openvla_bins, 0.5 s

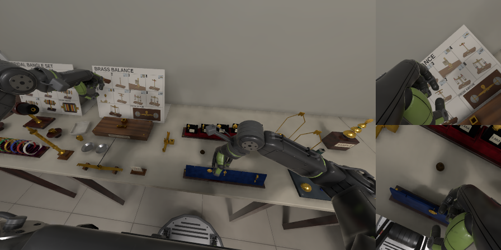R 100 179 487, -33 92 23, 10 -21 97, 12, tips 18 28 107, 18 66 108, 6 44 74, -10 40 66, -21 40 59. L -355 -131 509, 11 37 92, -27 90 -33, 6, tips 18 -32 106, 18 -63 108, 6 -43 74, -10 -40 66, -22 -40 59. Base. Camera 553, 0 -68 -73

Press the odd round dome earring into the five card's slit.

128 130 129 128 128 128 31 128 128 128 128 128 128 128 128 128 128 128 128 128 128 128 128 128 128 128 128 128 16 128 128 128 128 128 128 128 128 128 128 128 128 128 128 128 128 128 128
